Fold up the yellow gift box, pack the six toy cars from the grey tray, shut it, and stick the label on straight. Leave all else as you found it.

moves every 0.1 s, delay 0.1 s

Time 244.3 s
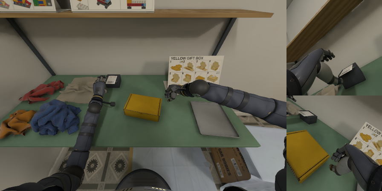C546 R541610353478597504481491598016t515531624i521562625m504562626r487563622l472565609e625565284 L434612389499545589500589455080t515501625i521406626m504405626r487405622l473406607e428631259 E500546

hold
hold
L501501500
L501501499
hold
hold
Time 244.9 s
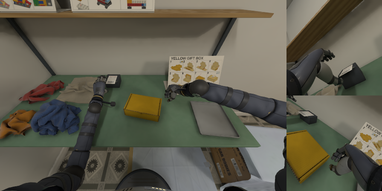C546 R541610354478597504481491598016t515531624i521562625m504562626r487563622l472565609e625565284 L435612389499545589501589455080t515501625i521406626m504405626r487405622l473406607e428631259 E500546

hold
Lm500501500
Lt500502500i499497500m500511498r500504500l500499500
Lt500506500i497493500m501533487r500524495l501513503
Lt500509499i495491499m502547464r502547475l505542496
Lt500509498i495493498m502537457r503548452l507556471
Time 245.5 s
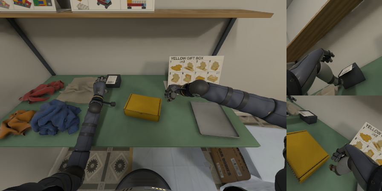C546 R541610354478597504481491598016t515531624i521562625m504562626r487563622l472565609e625565284 L435612389499545589501589455073t515506624i518398625m504439611r490432615l474423610e428631259 E500546

Lm502517467r500528452l504539453
Lr501508471l501513459
Lm500501493l500499481
Lm500500495r500500498l500498495
Lr500500498l501500498
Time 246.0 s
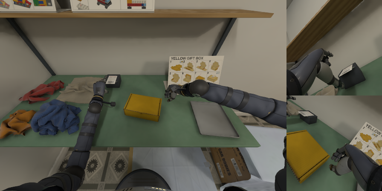C546 R541610354478597504481491598016t515531624i521562625m504562626r487563622l472565609e625565284 L435612389499545589501589455071t515512623i515396624m506456577r490460568l478461562e428631259 E500546

Lm500500499
Lt500490502i500504501l501500498
L500502502t500482502i500512501
L500504503i500512500l500500499
L500505504t500488500i500508499
L499505504t500489499i500509499
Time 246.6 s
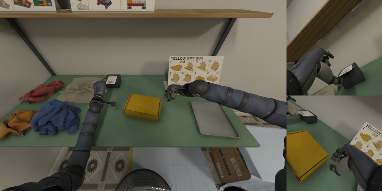C546 R541610354478597504481491598016t515531624i521562625m504562626r487563622l472565609e625565284 L435612390499545589501589455050t515497625i515408626m506456575r490460566l479461560e429631259 E500546

L499505504t500487500i500513500
L499506504t500487500i500513500
L500505504t500489500i500512500
L500505504500501500500t500491500i500511500
L500505504t501500500i500504500
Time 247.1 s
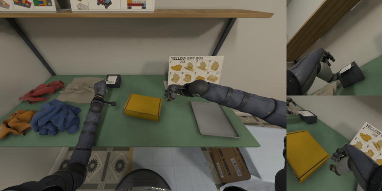C546 R541610354478597504481491598016t515531624i521562625m504562626r487563622l472565609e625565284 L434614392499545589501589455025t515480624i515424625m506456575r490460566l479461560e430631261 E500546

L499505504t502488497i502515497m500500498r500500498l500500498
L500505503t500499500i500502500m500500499r500499500l501500500
L500505503t500488497i501512497m500500498r500500499l500500499
L500505504t499503501i499496501m500500501r500500501l500500501
L499505504t500495499i500505499m500500501r500500499l500500499
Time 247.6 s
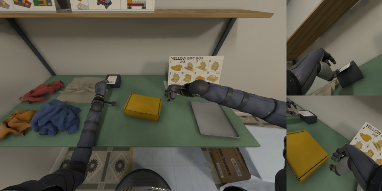C546 R541610354478597504481491598016t515531624i521562625m504562626r487563622l472565609e625565284 L434617394499545589500589455010t515471623i516436624m506456573r490460565l479461559e430630262 E500546

L500505504t500505502i499494502r500500501l500500501
L500505504
L500505504
L499505503
L499505503
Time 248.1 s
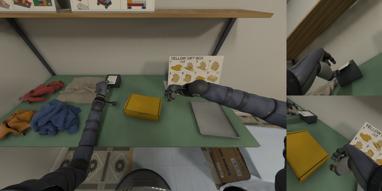C546 R541610354478597504481491598016t515531624i521562625m504562626r487563622l472565609e625565284 L434619397499545589500589455013t515473624i515433625m506456574r490460566l478461560e432630264 E500546

L500505503
L500505504
L500506504
L500505504
L500505503
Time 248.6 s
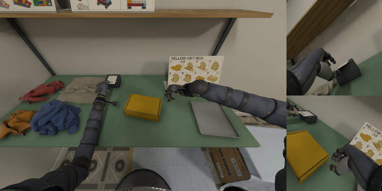C546 R541610354478597504481491598016t515531624i521562625m504562626r487563622l472565609e625565284 L434621399499545589500589455014t515473625i515433625m506456574r490460566l478461560e433629266 E500546

hold
hold
L500501500
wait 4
L499501500
hold
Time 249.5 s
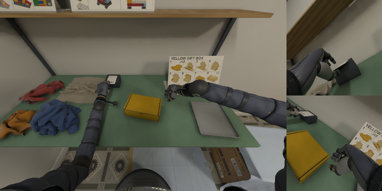C546 R541610354478597504481491598016t515531624i521562625m504562626r487563622l472565609e625565284 L434622400499545589500589455014t515473625i515433625m506456574r490460566l478461560e434629267 E500546

hold
hold
L500505511
L500508523500501500500
L501506526
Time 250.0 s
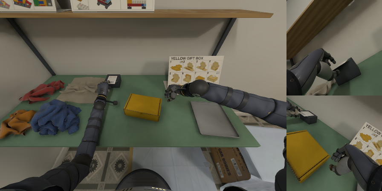C546 R541610354478597504481491598016t515531624i521562625m504562626r487563622l472565609e625565285 L434624404500545589500589455014t515473625i515433625m506456574r490460566l478461560e434627272 E500546

L500503520
L500501510
hold
hold
Lt500494500i500504500
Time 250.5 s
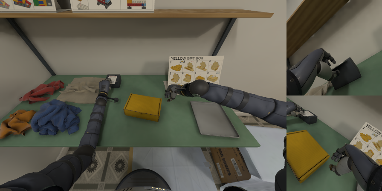C546 R541610354478597504481491598016t515531624i521562625m504562626r487563622l472565609e625565284 L434624410500545589500589455014t515473625i515433625m506456574r490460566l478461560e435624277 E500546

Li500505500
Lt500494500i500505500
Lt499495500i500506500
Lt500495500i501505500
Lt500495500i501506500
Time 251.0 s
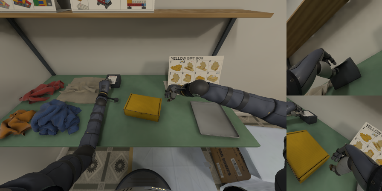C546 R541610354478597504481491598016t515531624i521562625m504562626r487563622l472565609e625565284 L434624410500545589500589455002t515465625i516441626m506456574r490460566l478461560e435625277 E500546

Lt500495500i501506500
Lt500495500i500506500
L500499500t500495500i501506500
L500491497t501487495i502513494m500500499r500500499l501500499
L499482494t503475488i505526487m500500497r500500497l501500497
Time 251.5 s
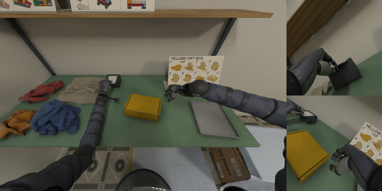C546 R541610354478597504481491598016t515531624i521562625m504562626r487563622l472565609e625565284 L434623410500545589500589455000t515460625i516446626m506456574r490460566l478461560e435625277 E500546

L500477489t505467480i507533478
L500476485i507531480m500500497r500500497l501500497
L500478484t505467482i507532481m500500497r500500497l501500497
L500480484m500500497r500500497
L500482482m500500497r500500497l500500498
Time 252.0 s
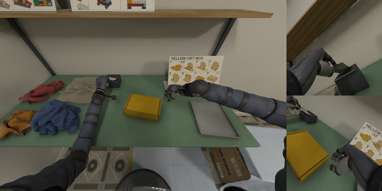C546 R541610354478597504481491598016t515531624i521562625m504562626r487563622l472565609e625565284 L434611403500545589500589455000t515457623i517449625m506456569r490460562l479461555e429626272 E500546

L500484480i507532480m500500497r500500497l500500498
L500485478
L501486478m500500497r500499498l500499498
R502501501 L501486478
R504502503 L503487478
